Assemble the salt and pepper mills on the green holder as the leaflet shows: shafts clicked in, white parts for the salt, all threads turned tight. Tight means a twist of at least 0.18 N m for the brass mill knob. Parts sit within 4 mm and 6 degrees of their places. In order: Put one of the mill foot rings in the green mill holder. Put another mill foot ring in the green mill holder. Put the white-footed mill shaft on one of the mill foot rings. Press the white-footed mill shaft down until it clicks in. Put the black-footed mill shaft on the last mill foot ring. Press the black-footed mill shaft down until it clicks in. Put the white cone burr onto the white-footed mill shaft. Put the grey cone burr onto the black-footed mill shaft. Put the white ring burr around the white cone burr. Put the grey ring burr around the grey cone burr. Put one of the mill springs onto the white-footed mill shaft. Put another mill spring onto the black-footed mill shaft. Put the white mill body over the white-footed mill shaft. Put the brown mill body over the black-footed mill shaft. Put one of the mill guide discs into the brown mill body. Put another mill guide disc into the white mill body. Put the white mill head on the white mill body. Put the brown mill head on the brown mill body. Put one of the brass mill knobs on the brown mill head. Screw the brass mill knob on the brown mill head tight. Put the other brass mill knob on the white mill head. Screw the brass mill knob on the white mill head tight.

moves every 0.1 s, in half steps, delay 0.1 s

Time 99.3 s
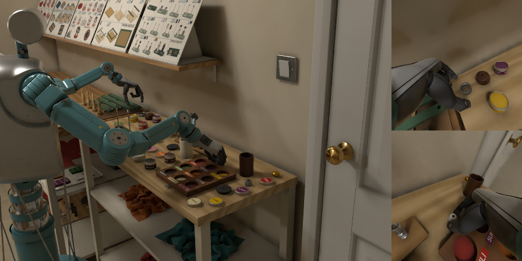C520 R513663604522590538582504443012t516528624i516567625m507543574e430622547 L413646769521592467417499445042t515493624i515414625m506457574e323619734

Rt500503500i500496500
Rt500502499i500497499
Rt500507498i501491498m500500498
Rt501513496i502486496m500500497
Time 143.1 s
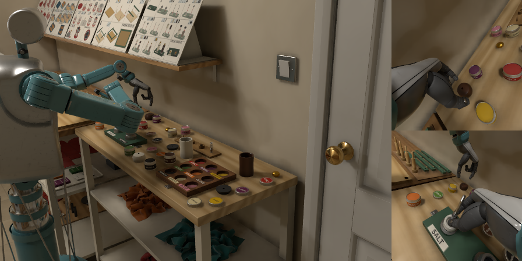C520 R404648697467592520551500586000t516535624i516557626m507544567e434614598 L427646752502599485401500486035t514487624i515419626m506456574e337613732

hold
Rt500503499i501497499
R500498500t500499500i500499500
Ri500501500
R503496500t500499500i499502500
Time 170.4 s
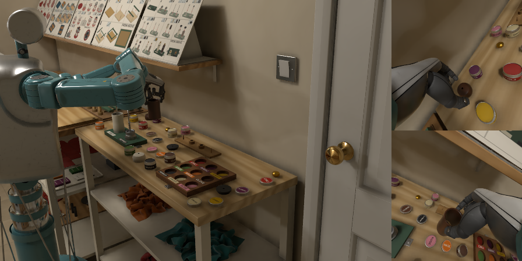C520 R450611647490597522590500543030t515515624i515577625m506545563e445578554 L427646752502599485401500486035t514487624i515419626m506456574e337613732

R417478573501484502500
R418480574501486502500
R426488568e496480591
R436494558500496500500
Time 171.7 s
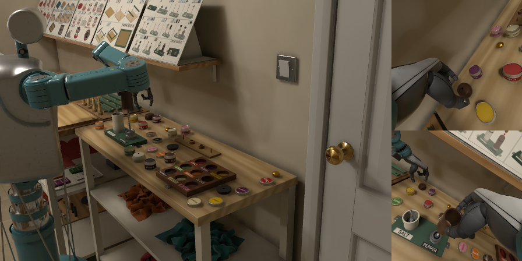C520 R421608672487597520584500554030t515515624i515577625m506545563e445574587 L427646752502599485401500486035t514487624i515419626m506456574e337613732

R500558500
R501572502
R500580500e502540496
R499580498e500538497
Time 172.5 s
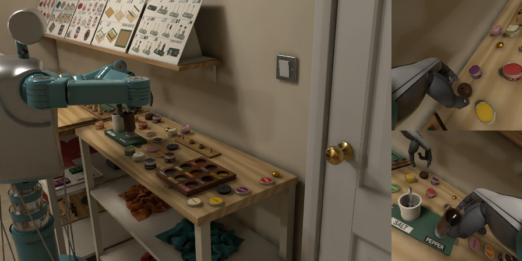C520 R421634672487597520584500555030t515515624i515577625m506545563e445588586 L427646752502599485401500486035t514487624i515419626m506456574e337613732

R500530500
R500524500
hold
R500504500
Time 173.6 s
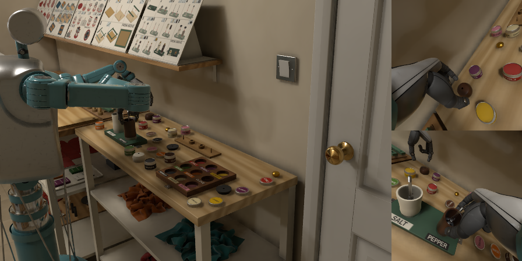C520 R421641672487597520584500554032t514514624i515577626m506545563e444592586 L427646752502599485401500486035t514487624i515419626m506456574e337613732

R504484495t500498500i500502500
R509472488t500497500i500503500
R518474474t501492500i500508500m500499504e507476467
R527484459t501491500i500510500m500499506
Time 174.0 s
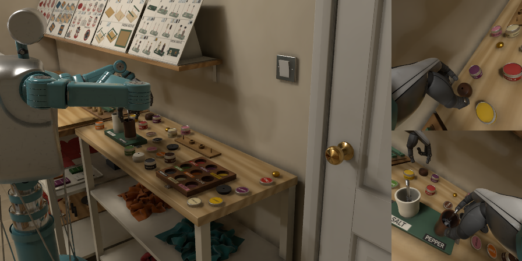C520 R422637670487597521584500555036t514512624i515581626m506545563e445591584 L427646752502599485401500486035t514487624i515419626m506456574e337613732

R541494441i500508500m500500506
R552498426m500500506
R559502415m500500505
R562502413m500499504e486488385
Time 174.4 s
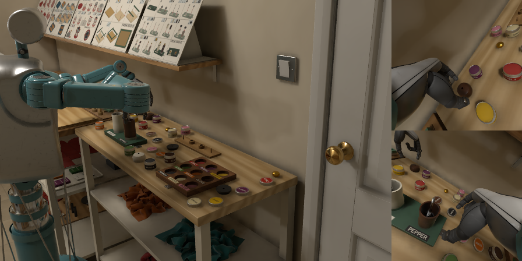C520 R431635657487597521584500555048t515503624i515590626m506544571e446588569 L427646752502599485401500486035t514487624i515419626m506456574e337613732

R564504412497500500500
R562504410
R562504410m500500501
R562502410
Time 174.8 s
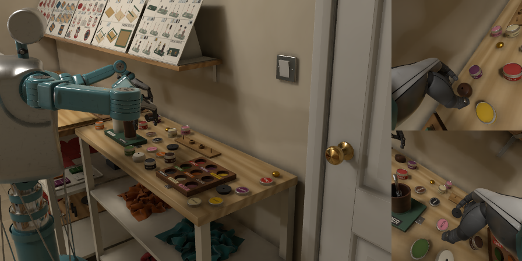C520 R445636638487597520584500555048t515503624i515590626m506543574e442586545 L427646752502599485401500486035t514487624i515419626m506456574e336613732

R562502410499500498500
R564504412
R564504412497500500500
R565502411
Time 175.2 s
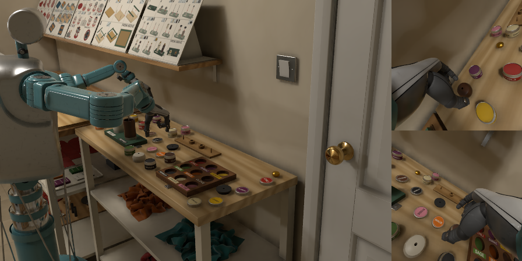C520 R458637619488597519584500555048t515503624i515590626m506543574e432585526 L427646752502599485401500486035t514487624i515419626m506456574e336613732

R564502412
R564504412499500498500
R564506412
R566506412
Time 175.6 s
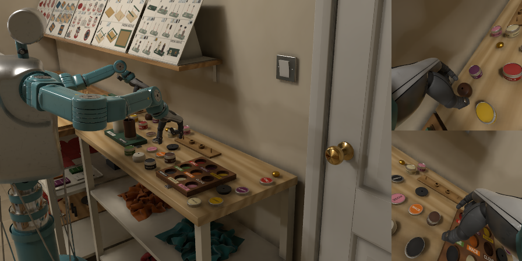C520 R472637601488598518584500555048t515503624i515590626m506543574e423583516 L427646752502599485401500486035t514487624i515419626m506456574e336613732

R568506414
R568508414
R566514415496500498500
R568516418
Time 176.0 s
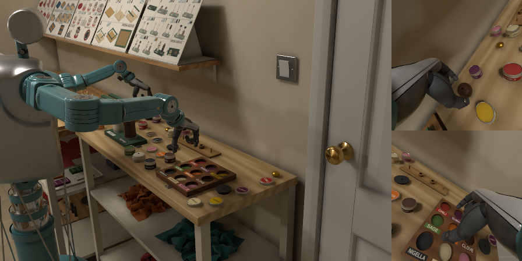C520 R486639582488598518584500554048t515503624i515590626m506543574e419582512 L427646752502599485401500486035t514487624i515419626m506456574e336613732

R570520420
R570526420
R571530421
R570534424e542510539
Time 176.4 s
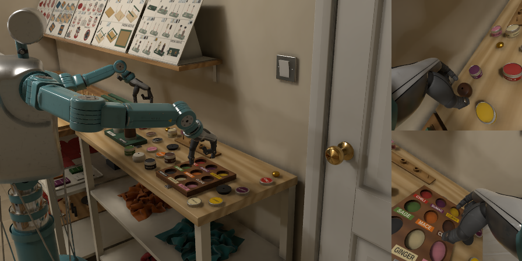C520 R501644565489598517584500555048t515503624i515590626m506543574e421584514 L427646752502599485401500486035t514487624i515419626m506456574e337613732

R565536431
R559532438498500497500
R542532453
R532524466
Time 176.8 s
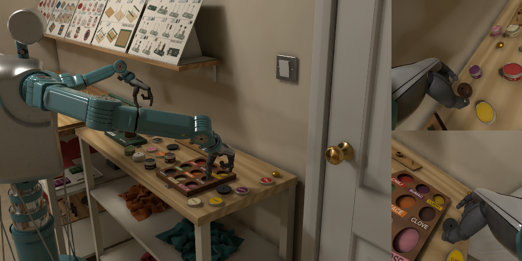C520 R514651552489598517584500555048t515503624i515590626m506543574e430587524 L427646752502599485401500486035t514487624i515419626m506456574e337613732

R518512481
hold
hold
hold
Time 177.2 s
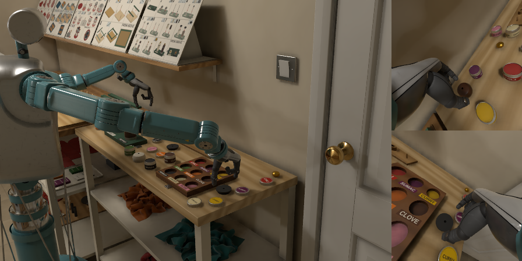C520 R517653549489598516584500555048t515503624i515590626m506543574e434590531 L427646752502599485401500486035t514487624i515419626m506456574e337613732

R496524505t500506500i500496500
R494544509
R496548511i500496500
R496536508t500503500i500497500m500500499
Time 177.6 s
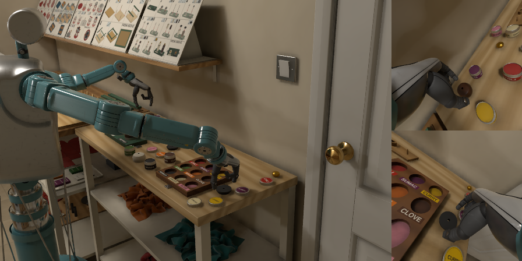C520 R516659550489598516584500555042t515508624i515587626m506543574e434592531 L427646752502599485401500486035t514487624i515419626m506456574e337613732

R498520504t501507500i501493500m500500497
Rt500500501i500499500m500501500
Rt500498500m500500501
hold
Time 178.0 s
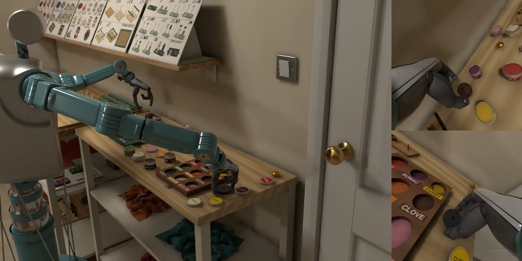C520 R516663551489598516584500555037t515511625i515582626m506544573e435595532 L427646752502599485401500486035t514487624i515419626m506456574e337613732

hold
R500502500t500505500i500496500
hold
Rt500505500i500495500
Rt500504500i500495500
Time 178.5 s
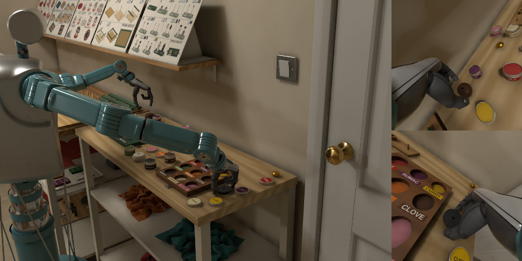C520 R516663551489598516584500555035t515512624i515581626m506543574e435595532 L427646752502599485401500486035t514487624i515419626m506456574e337613732

Rt500503500i500495500
Rt500499500i500499500
Rt500503500i500497500m500500499
R500498500t501506499i501494499m500500497
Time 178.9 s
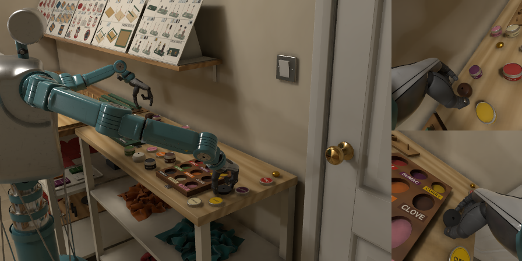C520 R516663551489598516584500555032t515513624i515578626m506543574e435595532 L427646752502599485401500486035t514487624i515419626m506456574e337613732

R499486498502500496500
R499470498504502492500t500508499i501493499m500500497
R503446490509504488500m500500497
R505430486510504487500m500500497
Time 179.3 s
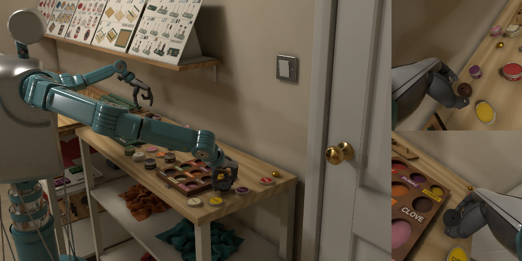C520 R516659550493598518584496554030t516515624i515577625m506543571e433593529 L427646752502599485401500486035t514487624i515419626m506456574e337613732

R503428490509502488500m500500497
R494436499507502490500
R482446519506502491500m500500497
R466458538504502495500
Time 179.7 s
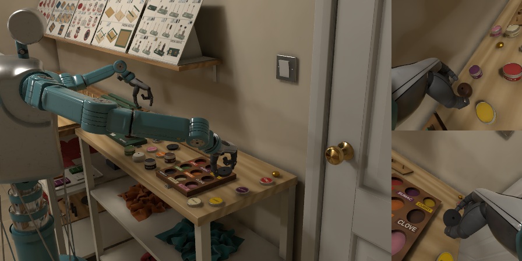C520 R516644549502597524584485552030t515515624i515577625m506543567e427588521 L427646752502599485401500486035t514487624i515419626m506456574e337613732

R449466559504500495500
R437470573m500501499
R433474583503500498500
R432478586
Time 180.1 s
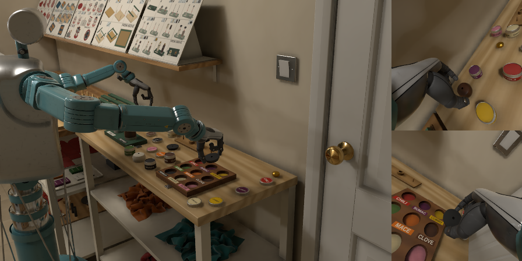C520 R505637562506597525584482551030t515515624i515577625m506544565e418583512 L427646752502599485401500486035t514487624i515419626m506456574e337613732

R432482586501500502500
R432482586500500503500
R434482588498500504500
R434484588499498506500
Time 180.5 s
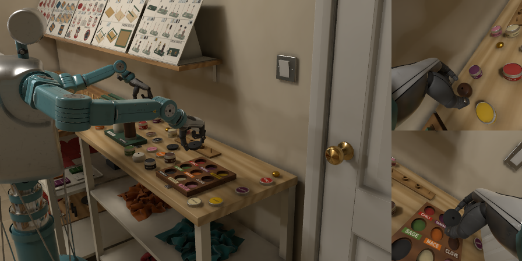C520 R491633580505597525584482551030t515515624i515577625m506544565e414581509 L427646752502599485401500486035t514487624i515419626m506456574e337613732

R434484588499498506500
R434484588498500504500
R435484587496500505500
R435486587498498507500
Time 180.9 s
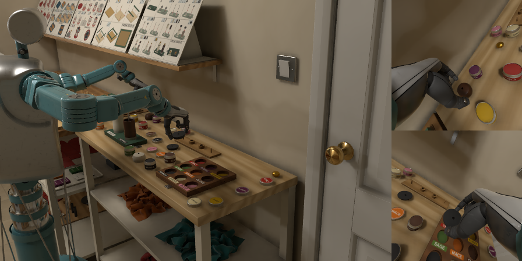C520 R476630599502597524584485552030t515515624i515577625m506544565e417581511 L427646752502599485401500486035t514487624i515419626m506456574e337613732

R435486587498498507500e547506539
R435486587498498507500
R436484588496498505500
R434488588496498505500
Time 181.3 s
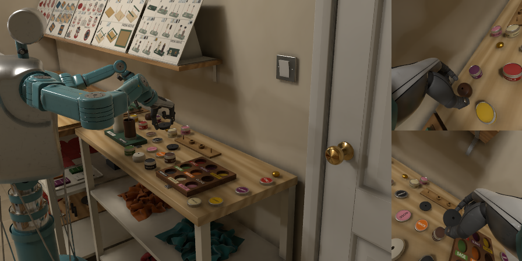C520 R462627617498598522584490553030t515515624i515577625m506544565e426583519 L427646752502599485401500486035t514487624i515419626m506456574e337613732

R434486588496498505500t501507499i500493499
R435484587496498505500e555500596
R436486588e550496603
R436488588498500504500e543494610
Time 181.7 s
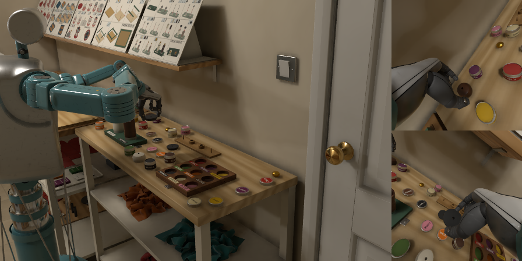C520 R448624635494598519584495554030t516515624i515577625m506544565e439584537 L427646752502599485401500486035t514487624i515419626m506456574e337613732

R434488588499500506500
R435488587498498504500
R436490588498498504500
R438492587e505490619
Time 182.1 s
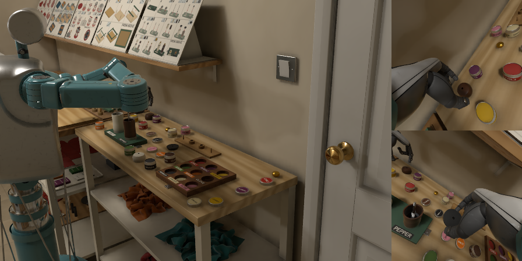C520 R434621653491598517584498555030t516515624i515577625m506544565e446584561 L427646752502599485401500486035t514487624i515419626m506456574e337613732

R442498579500500503500e495490609
R451504567
R463512548
R477518530500498500500
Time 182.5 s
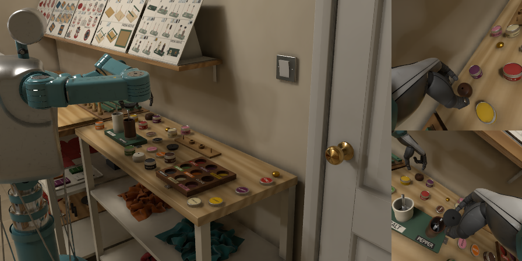C520 R423621669490598517584500555030t516515624i515577625m506544565e446582583 L427646752502599485401500486035t514487624i515419626m506456574e337613732

R490514513
hold
hold
hold
R501506502
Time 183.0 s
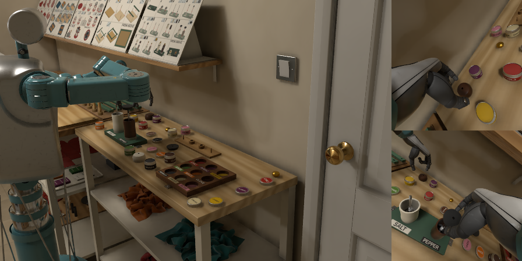C520 R421623672490598516583500555030t516515624i515577625m506544565e445584588 L427646752502599485401500486035t514487624i515419626m506456574e337613732

R500512503
R500518503
R500522500
R500534500
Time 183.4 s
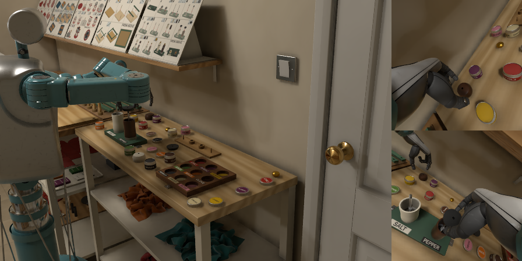C520 R421626672490598516583500555030t516515624i515577625m506544565e444585589 L427646752502599485401500486035t514487624i515419626m506456574e337613732

R500546500
R500544500
R500536500e499514498
R500526500
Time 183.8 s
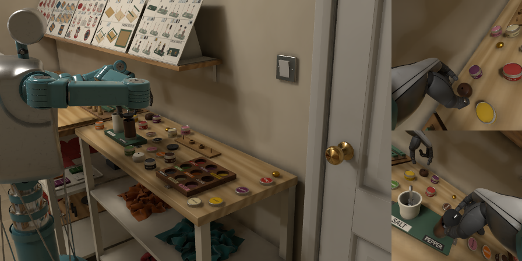C520 R421634672489598516583500555030t516515624i515577625m506544565e444590588 L427646752502599485401500486035t514487624i515419626m506456574e337613732

R500518500
hold
hold
R500500500t499507500
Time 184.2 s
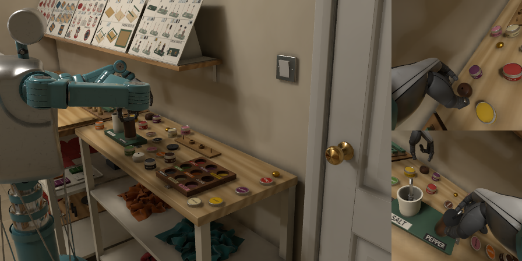C520 R421638672490598516583500555030t516515624i515577625m506544565e444592588 L427646752502599485401500486035t514487624i515419626m506456574e337613732

hold
hold
Rt500504500i500497500
R500498500t501500500i500501500
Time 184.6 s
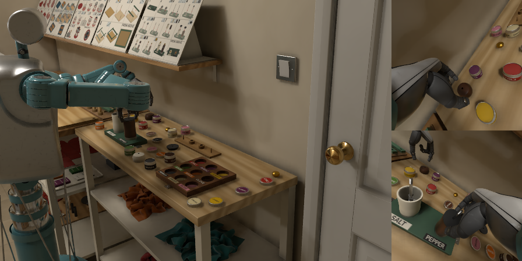C520 R421638672490598516583500555030t515515624i515576625m506544565e444592588 L427646752502599485401500486035t514487624i515419626m506456574e337613732

Rt501499500
R502496499t500498500i500501500
R504484495t500498500i500502500
R510472487500498500500t500497500i500503500
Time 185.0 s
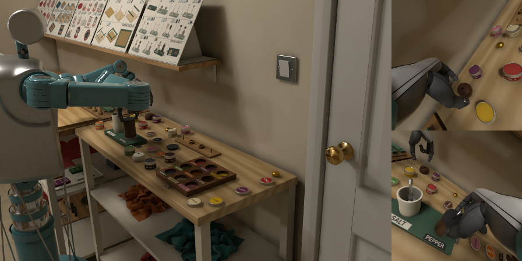C520 R421637672489598516583500555033t515513624i515578625m506544565e444592588 L427646752502599485401500486035t514487624i515419626m506456574e337613732

R528474474500492500500t500492500i500509500m500499504
R548488464500484500500t500491500i500510500m500500506
R569508455498476501500m500499507
R585526453498470501500m500500505e501500399
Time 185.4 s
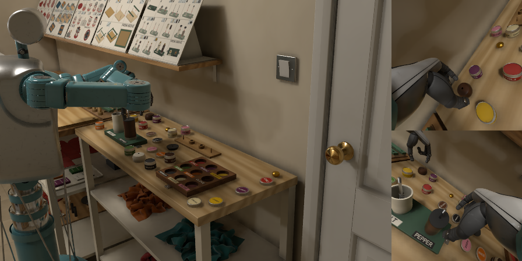C520 R428633666488598515579500562045t515505625i515588625m506544569e446589579 L427646752502599485401500486035t514487624i515419626m506456574e336613732

R594538459500466500500m500500503e496502408
R598546464500462500500m500500502e493506428
R597550466500462500500e492510446
R596550465500464500500e493508465
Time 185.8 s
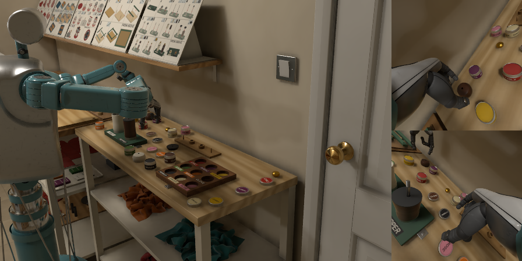C520 R448642658484598511561501580048t515503624i515589625m506543574e445590561 L427646752502599485401500486035t514487624i515419626m506456574e337613732

R591544464502468499500e496508481
R582540466502472499500
R562532473502480499500
R543524480502486499500
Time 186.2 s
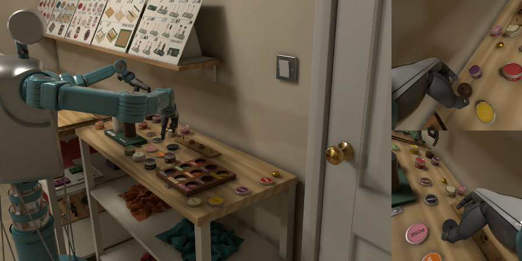C520 R466651650482598508542500591048t515503624i515589625m506543574e444592556 L427646752502599485401500486035t514487624i515419626m506456574e337613732

R522512489
hold
R500500500
hold
hold
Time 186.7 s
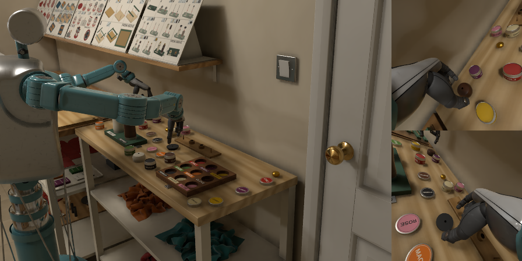C520 R470653648482598508538499592048t515503624i515589625m506543574e444594556 L427646752502599485401500486035t514487624i515419626m506456574e337613732

R495524504t500505500i501495500
R490544507
R489548506i500496500
R492536506t500503500i500497500
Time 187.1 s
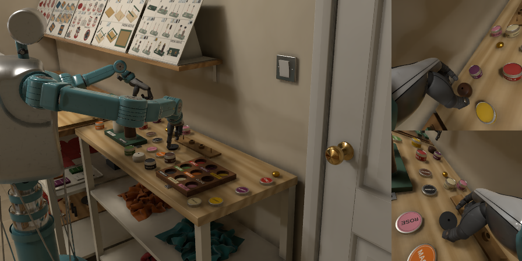C520 R469659649482598508538500592042t516507624i515585625m506543574e444596557 L427646752502599485401500486035t514487624i515419626m506456574e337613732

R495522504t500506500i500493500m500500497
Rt500501500i500501500m500500501
Rm500500501
Ri500504500
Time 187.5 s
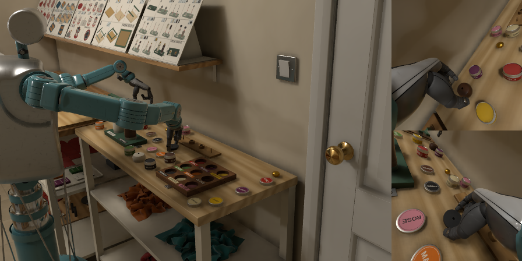C520 R468663650482598508538499592037t515511624i515582625m506543573e444598558 L427646752502599485401500486035t514487624i515419626m506456574e337613732

hold
Rt500504500i500495500
R500502500t500505500
Ri500495500
Rt500504500i500495500
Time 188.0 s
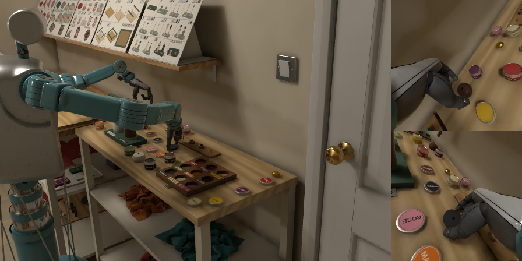C520 R468663650482598508538499592035t515512624i515581625m506543574e444599558 L427646752502599485401500486035t514487624i515419626m506456574e337613732

Rt500503500i500495500
Rt500503500i500495500
Ri500497500
Rt500506499i500495499m500500497
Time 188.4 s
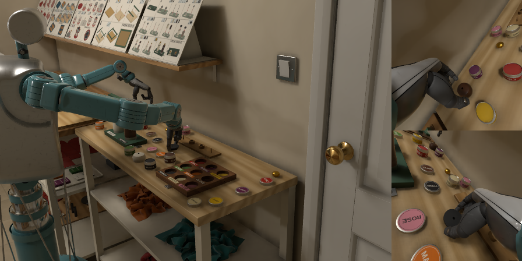C520 R468663650482598508538499592031t515514625i515577626m506543574e444599558 L427646752502599485401500486035t514487624i515419626m506456574e337613732

R498490501
R498472501t500508499i501493499m500500497
R489452508m500500497
R474436522m500500497e506466505
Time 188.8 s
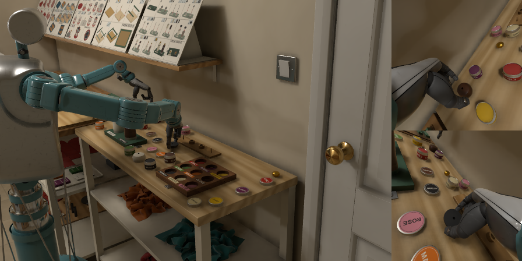C520 R468659650482598508538499592030t515515624i515577625m506543571e444598558 L427646752502599485401500486035t514487624i515419626m506456574e337613732

R459430539m500500497
R445430554
R438438564498500501500m500500497
R435440569
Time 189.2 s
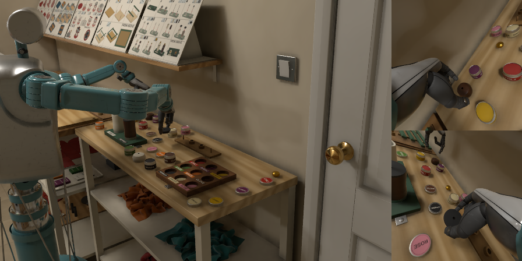C520 R458645659482598508538500592030t515515624i515577625m506543568e445591560 L427646752502599485401500486035t514487624i515419626m506456574e337613732

R433444571e507470562
R433446571500498500500m500501498
R431450572
R427452570
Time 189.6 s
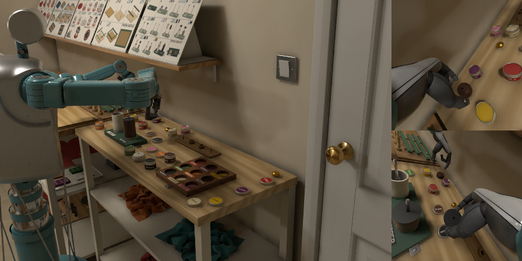C520 R444633674482598507538500593030t515515624i515577625m506544565e446585573 L427646752502599485401500486035t514487624i515419626m506456574e337613732

R423454568
R418458564e487470572
R413464558
R407472550
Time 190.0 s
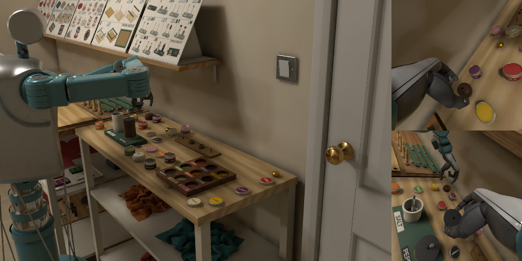C520 R427624688482598507538500593030t515515624i515577625m506544564e445580588 L427646752502599485401500486035t514487624i515419626m506456574e337613732

R407480543
R413492534
R430506523
R452516513
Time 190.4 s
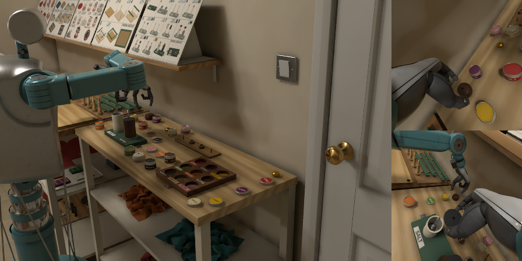C520 R408621696482598507538500593030t515515624i515577625m506544564e440577602 L427646752502599485401500486035t514487624i515419626m506456574e337613732

R474518505e492500516
R488510501
hold
hold
